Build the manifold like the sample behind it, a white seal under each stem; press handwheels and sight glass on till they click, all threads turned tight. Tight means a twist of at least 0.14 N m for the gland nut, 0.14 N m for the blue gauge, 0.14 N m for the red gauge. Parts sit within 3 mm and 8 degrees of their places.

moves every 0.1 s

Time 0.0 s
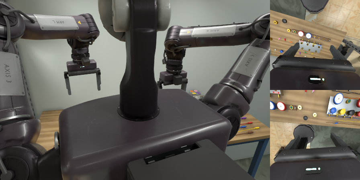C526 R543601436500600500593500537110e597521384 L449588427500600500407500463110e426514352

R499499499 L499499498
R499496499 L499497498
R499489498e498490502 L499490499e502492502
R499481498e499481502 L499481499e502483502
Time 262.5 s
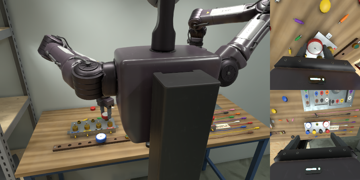C526 R581588492500600500598500520110e626507431 L459656484500600500563500422054e418545438

L500499500500555500500
L500499499500553500500e501502501
L501499499500542500500
L501499499500529500500
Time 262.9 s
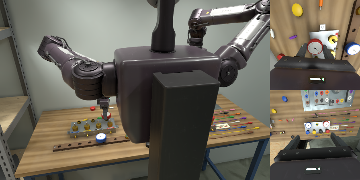C526 R581588492500600500598500520110e626507431 L460656484500600500499500400055e417545438

L500499499500516500500
hold
L500499499500504500500
hold
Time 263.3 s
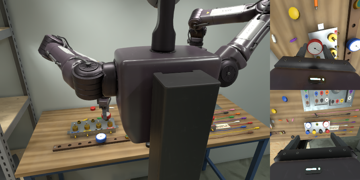C526 R581588492500600500598500520110e626507431 L460656484500600500491500400055e418544438

L500499499500503500510
L499499499500502500509
hold
hold
hold
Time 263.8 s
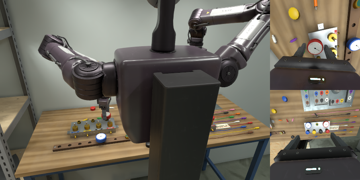C526 R581588492500600500598500520110e626507431 L460656484500600500490500400064e418544438

hold
hold
hold
L500493499
L500484498501499500504
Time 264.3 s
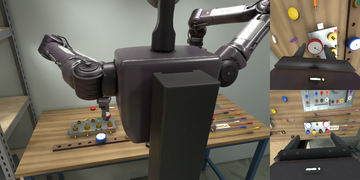C526 R581588492500600500598500520110e626507431 L460655484500600500489500401064e418544438

L500475496501493500500
L499472493500485500500
L499481488499471499500
L499493484500459499500
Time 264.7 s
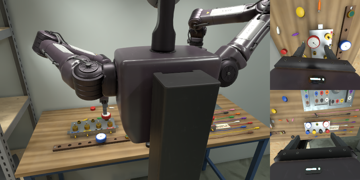C526 R581588492500600500598500520110e626507431 L460645481500600500515500401068e414540433

L499500482500453500500
L499502482499451500500
L499502481499451500500
L499502481500451500500
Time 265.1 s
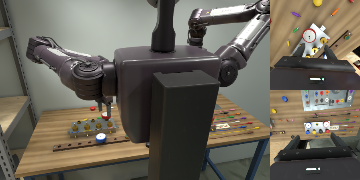C526 R581588492500600500598500520110e626507431 L459645474500600500577500436068e409545429

L499502481500450500500e491507491
L499501481500450500500e493506492
L499502481500451500500e492507491
L499502482500451500500e492508491
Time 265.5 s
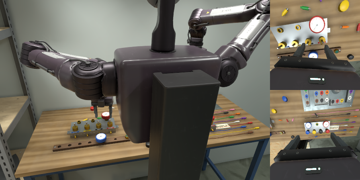C526 R581588492500600500598500520110e626507431 L459646466500600500600500507068e405549424

L499501482500450500500e493508491
L499502481500450500500e495507492
L500502481500451500500e493506491
L499501482500451500500e495507492
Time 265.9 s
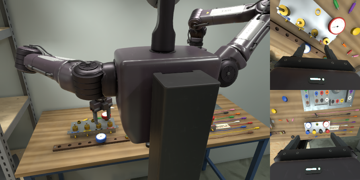C526 R581588492500600500598500520110e626507431 L459647458500600501568499574068e401552420

L499501482500450500500e494506491
L499502481500450499500e494506489
L499502481500451499500
L499502481499451500500
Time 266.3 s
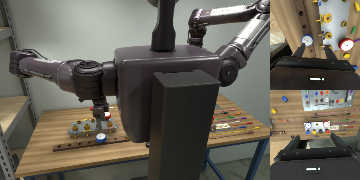C526 R581588492500600500598500520110e626507431 L458648450500600501498499600068e398554414

L500501482499452500500
L499503484500455500500
L500510487500466500500e498506496
L500517491500478500500e500505501
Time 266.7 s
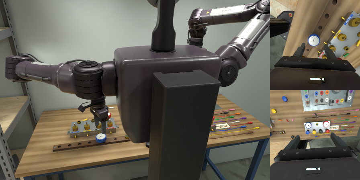C526 R581588492500600500598500520110e626507431 L458650443500600500438500579068e397557411

L500517496500489500500
L500513499
L500506499
hold
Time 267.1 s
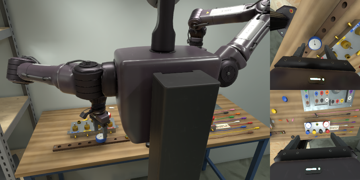C526 R581588492500600500598500520110e626507431 L458656443500600500431500572068e397560412

hold
L500500499
hold
hold
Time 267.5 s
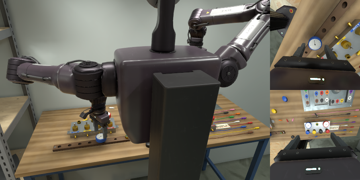C526 R581588492500600500598500520110e626507431 L458656443500600500431500572068e397560412

hold
L500499499
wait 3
L500503499
L500508499
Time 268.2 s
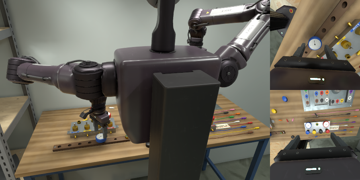C526 R581588492500600500598500520110e626507431 L458657443500600500431500572068e397560412

L500513499
L500515499
L500512499
L500508499
